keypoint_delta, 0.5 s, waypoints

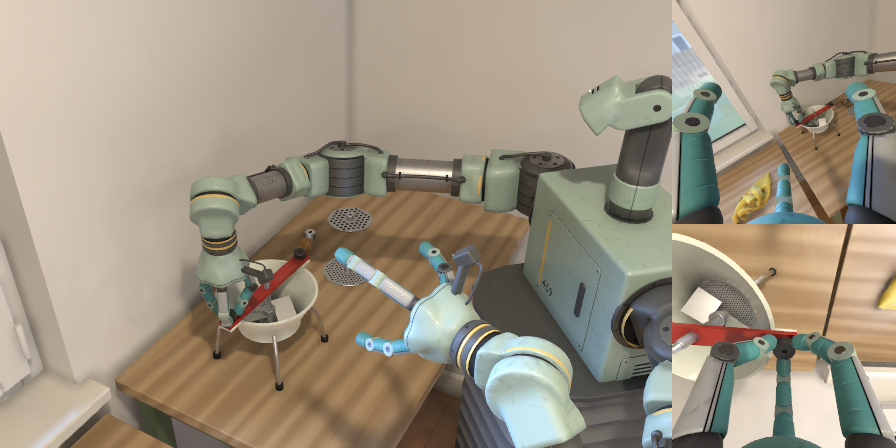R -204 870 1000, 0 100 0, -84 0 -54, 21, tips 0 -18 146, 16 9 146, -16 9 146. L 51 574 713, -61 7 79, 77 -17 61, 142, tips 0 82 147, 71 -41 147, -71 -41 147. Base. Camera 1050, -1 56 83, 100 1 0

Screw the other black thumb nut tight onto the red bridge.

R500499500499501514501501486t500495500i504503500m496502500 L500500500 B500500500
